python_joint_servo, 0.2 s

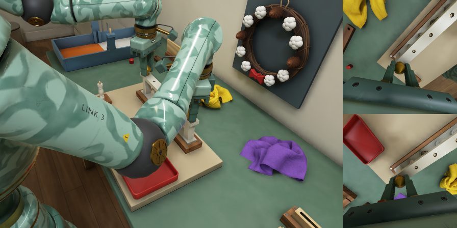R joints 35 8 -25 83 145 143 4, 483 -165 143, 0 0 -100, 57 82 0, 26. L joints 54 5 -48 59 78 -117 5, 535 88 142, 1 -1 -100, -95 -32 -1, 25. Torso joints 499. Base. Camera 73 -492 561, 55 54 -63, 73 -68 5
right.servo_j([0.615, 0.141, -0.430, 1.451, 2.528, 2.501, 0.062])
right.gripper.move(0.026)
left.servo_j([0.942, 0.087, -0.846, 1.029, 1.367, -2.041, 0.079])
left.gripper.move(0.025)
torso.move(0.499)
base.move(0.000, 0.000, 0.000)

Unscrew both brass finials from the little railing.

right.servo_j([0.625, 0.166, -0.460, 1.448, 2.584, 2.477, -0.350])
right.gripper.move(0.014)
left.servo_j([0.930, 0.072, -0.806, 1.019, 1.342, -2.064, 0.583])
left.gripper.move(0.014)
